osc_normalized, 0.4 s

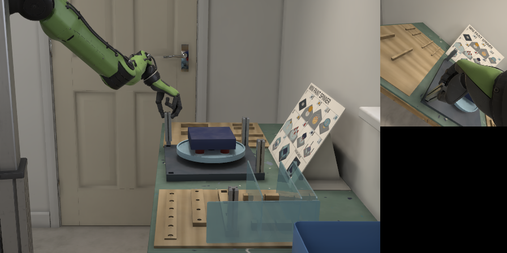R 463 -595 148, -3 1 -100, -13 -99 -1, 18, tips 15 28 124, 24 62 125, 6 61 125, -10 44 55. Base. Camera -1412 -262 627, 94 -21 -27, -21 -98 1

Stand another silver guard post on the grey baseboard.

[-0.001, 0.001, -0.039, 0.000, 0.000, 0.000, 0.93, 0.000, 0.000, 0.000, 0.000, 0.000, 0.000, 0.000, 0.000, 0.000, 0.000, 0.000, 0.000, 0.000, 0.000, 0.000]
